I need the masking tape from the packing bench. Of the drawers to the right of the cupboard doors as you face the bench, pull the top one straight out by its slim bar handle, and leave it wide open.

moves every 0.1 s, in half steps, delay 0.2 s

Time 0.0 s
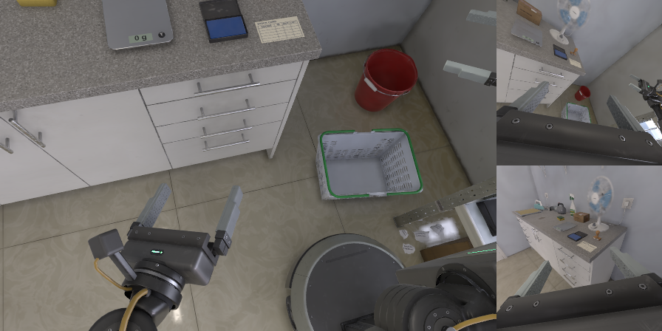C569 R608616362417526550546480587110e708617364 L490615284529532590590458486110e503626173

hold
L502510509496500497500
L503524523493498493500
L504542542489496485500
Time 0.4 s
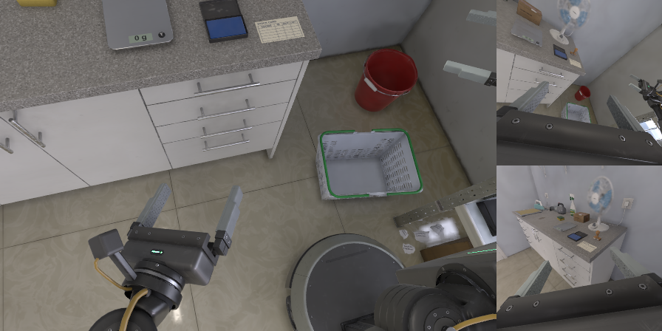C569 R608616362417526550546480587110e708617364 L490615284529532590590458487110e503626173

L503556554486494481460
L505570566482492476460
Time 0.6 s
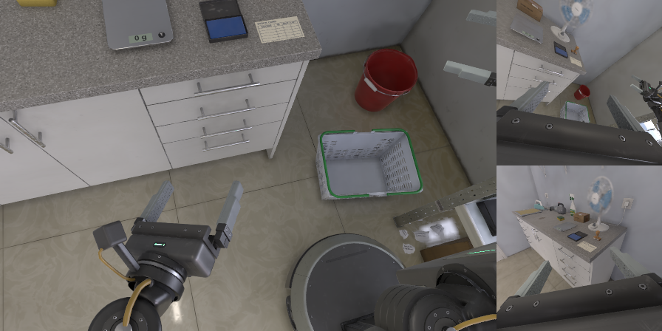C569 R608616362417526550546480587110e708617364 L491618287529534590588454489110e501626174

L505578575481490474460
L506584579479488473464
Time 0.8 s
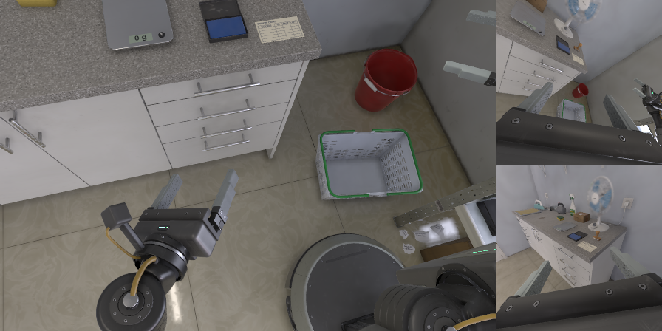C569 R608617362417527550546480587110e708617364 L491625293530536588585447493089e499626177

L504584578479486473500
L504582578481484474500
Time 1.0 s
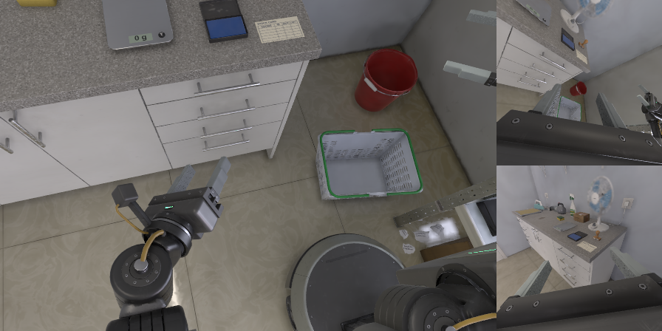C569 R608616362417527550546480587110e708617364 L492633301531540587579438500060e495625182

L504582580483480472500
L506582581487480473500
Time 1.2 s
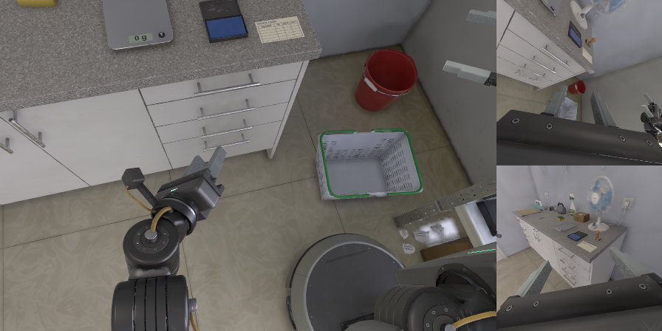C569 R608617362417527550546480587110e708617364 L492642309531543585572431509045e491625188

L503584582487478473500
L503582582489478473500
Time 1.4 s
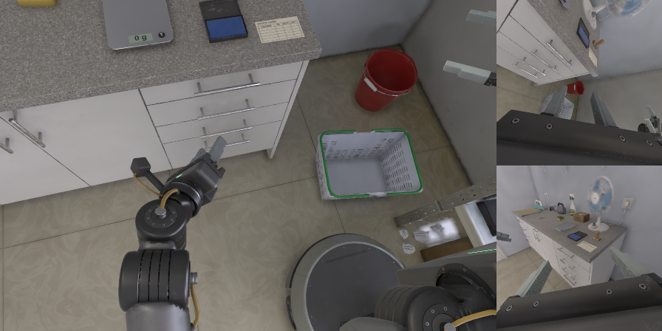C569 R608617362417527550546480587110e708617364 L493653320529545584562424519045e485625199

L503580582492476472500
L501580582496474471500
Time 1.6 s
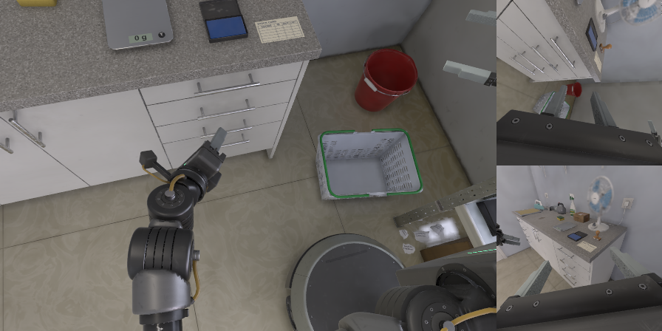C569 R608617362417527550546480587110e708617364 L493659326528546584555420526045e484625203

L501580582498474471500
L501580584498472471500
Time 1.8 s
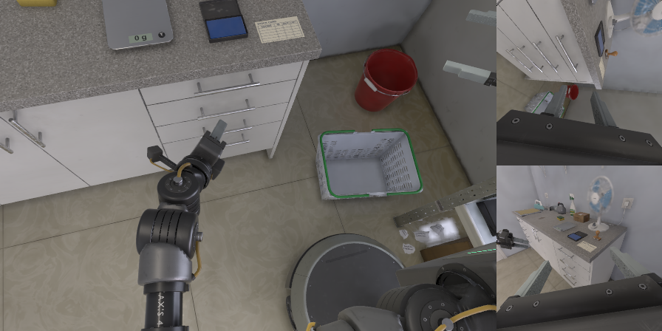C569 R608617362417527550546480587110e708617364 L494667335525546585544416532045e481626211

L503578586500472471500
L503574586502474470500e494532599
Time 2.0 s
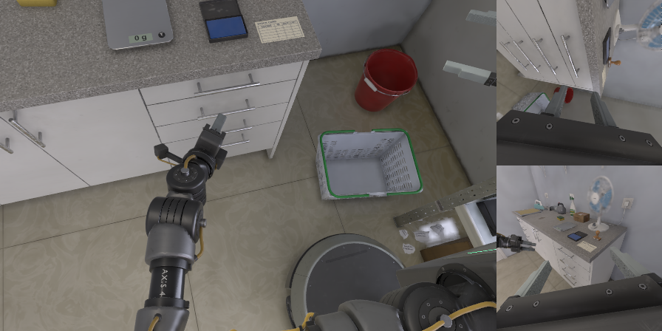C569 R608617362417527550546480587110e708617364 L494676344522544587532412536045e479627220

L503576586504474470500
L501564582504476472500
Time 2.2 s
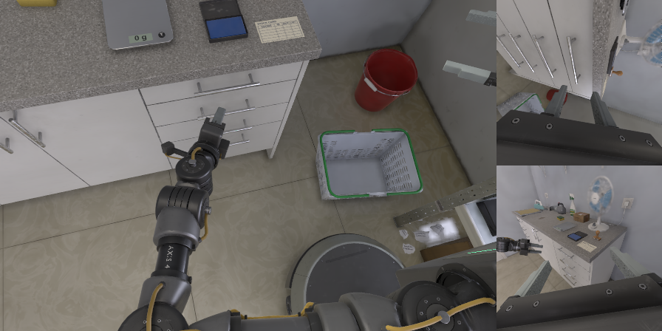C569 R608617362417527550546480587110e708617364 L494684353519542589519410539045e477630230

L502558572503480476500
L502542560504484482500
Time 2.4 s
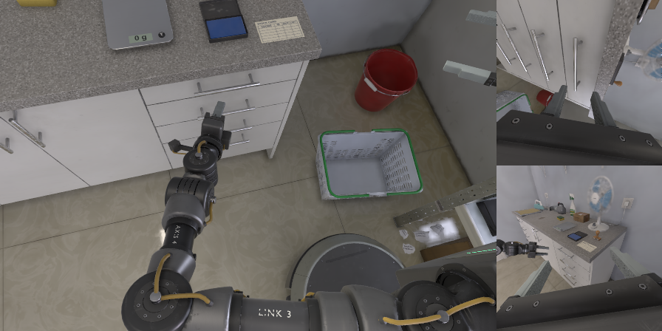C569 R608617362417527550546480587110e708617364 L495693364515539591502408539045e478637245

L501528545502488488500
L500512529
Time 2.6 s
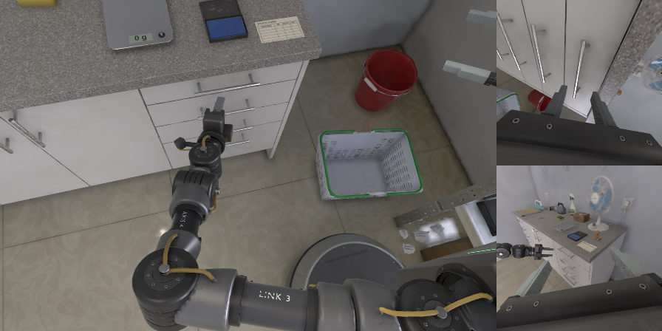C569 R608617362417527550546480587110e708617364 L495698369513537592495408538045e478639249

hold
L500500502
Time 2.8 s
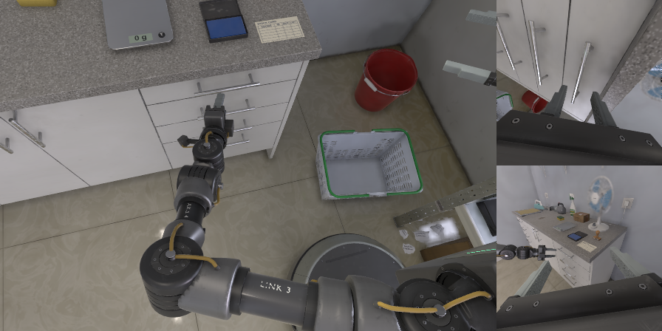C569 R608617362417527550546480587110e708617364 L495700373511536592490408537045e480642254

hold
hold
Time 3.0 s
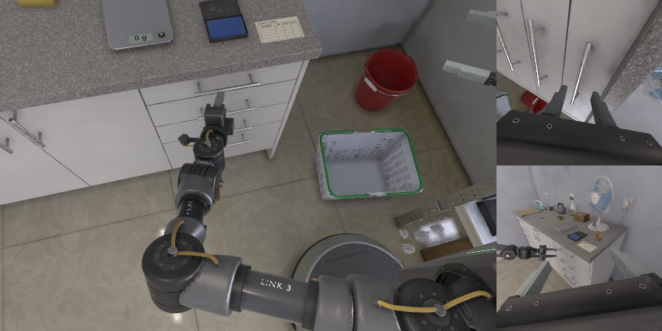C569 R608617362417527550546480587110e708617364 L495700374511536593490408537045e480643255

L501502504
L502508521
L504516540502500500493
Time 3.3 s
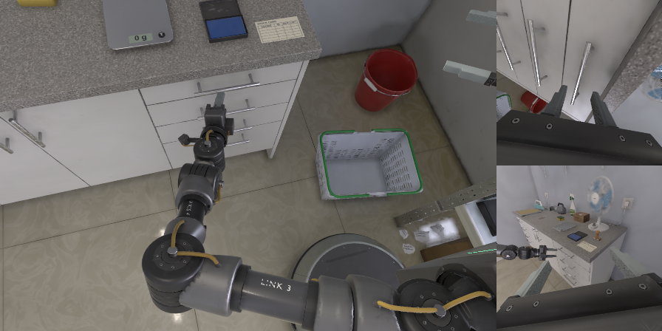C569 R608617362417527550546480587110e708618364 L495700374510536593490408537045e480643256

L505524556
L507528565
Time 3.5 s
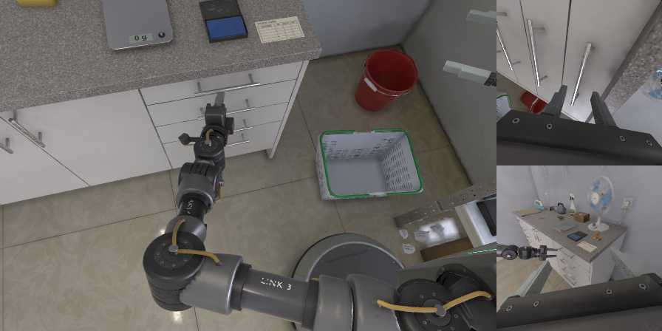C569 R608616362417526550546480587110e708618364 L495701375511536593490408537045e481643257

L506524560
L506518548
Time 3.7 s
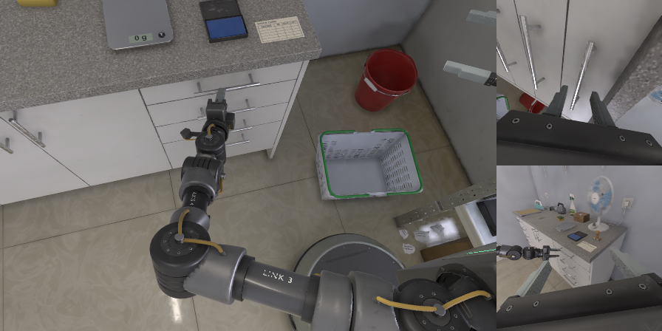C569 R608617362417527550546480587110e708617364 L496703381511536593491407537038e483646263

L503512533
L502508521500498500462
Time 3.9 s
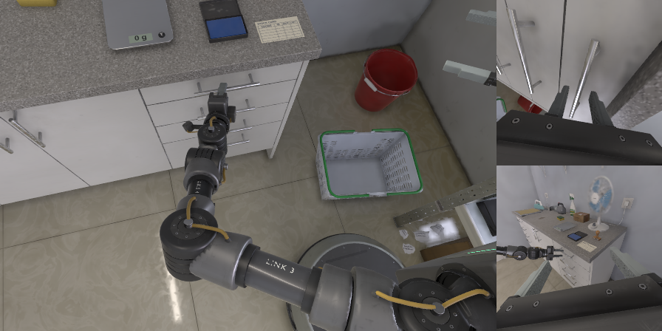C569 R608617362417527550546480587110e708617364 L496706388511536593491407537038e485649269

L500504510
hold
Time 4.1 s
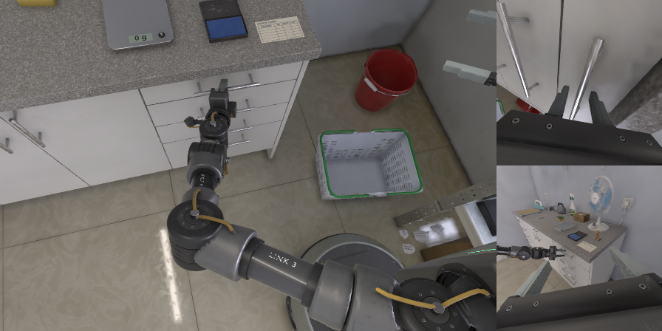C569 R608617362417527550546480587110e708617364 L497708392511536593491407537038e487651273

hold
L500500498
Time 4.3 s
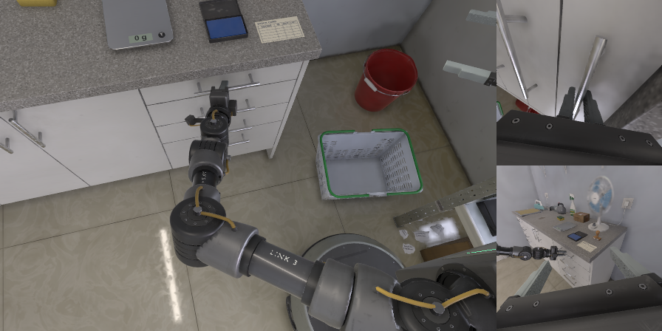C569 R608617362417527550546480587110e708617364 L497708393510535593490407536012e488651274

L502500492
L505500485
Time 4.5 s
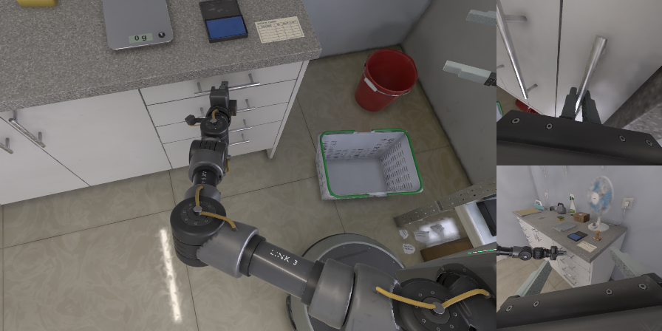C569 R608617362417527550546480587110e708617364 L497708393510536593490407536012e488651274

L508500471
L513500456
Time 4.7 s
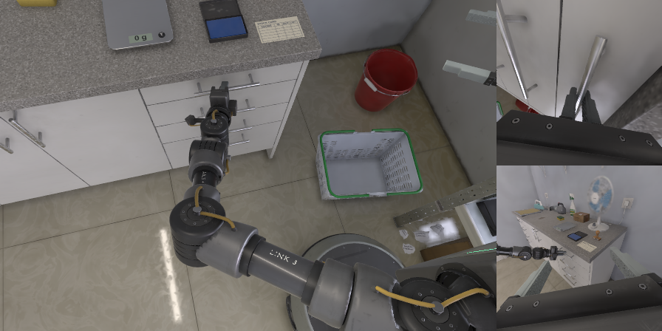C569 R608617362417527550546481587110e708618364 L497708393510536593490407536012e488651273

L520500433
R503496495 L526500413
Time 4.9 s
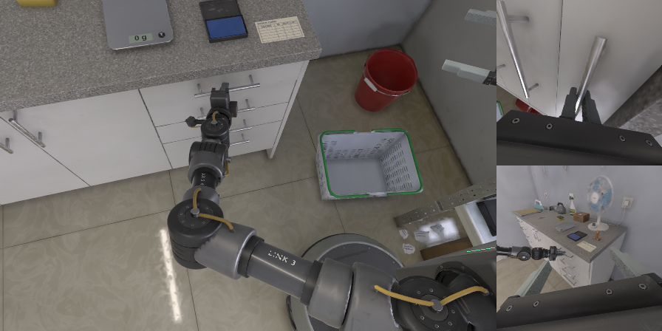C569 R608617363417527550546481587110e708618364 L497708391510535593490407536012e487651272

L529502400
L530502394
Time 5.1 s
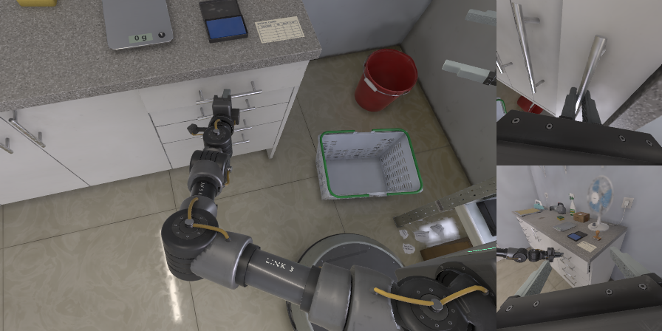C569 R608617362417527550546481587110e708618364 L499708384509535593491407536012e485650268

R500500498 L531502390
L531502388
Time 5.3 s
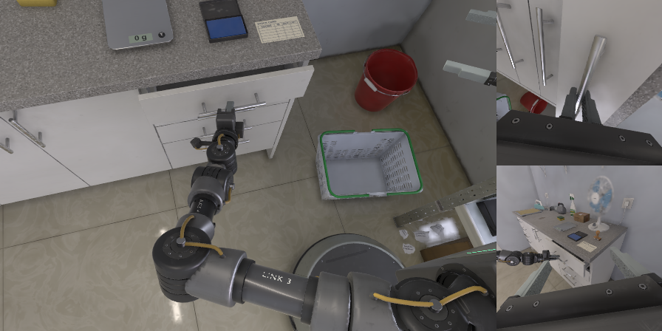C569 R608617362417527550546481587110e708618364 L502708373508535593491407536012e482649259

L532502386
L531502388
